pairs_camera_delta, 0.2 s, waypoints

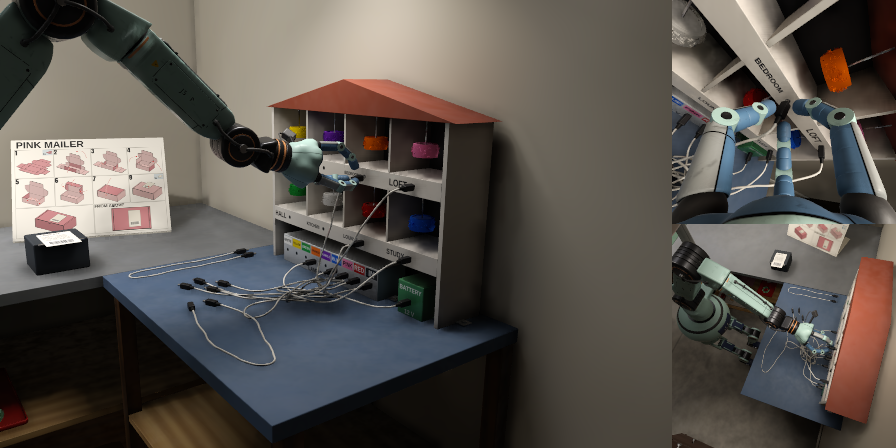R 26 -98 1183, 82 18 54, 57 -29 -77, 23, tips 0 -19 147, 17 10 147, -17 9 146. Base. Camera 454, 1 -97 -24

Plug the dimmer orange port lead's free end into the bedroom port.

position x=+3 y=+0 z=+2 rotation rx=+0.1 ry=+0.0 rz=+0.0 thumb thumb_x=+0 thumb_y=-1 thumb_z=+0 index index_x=+0 index_y=+0 index_z=+0 middle middle_x=+0 middle_y=+0 middle_z=+0
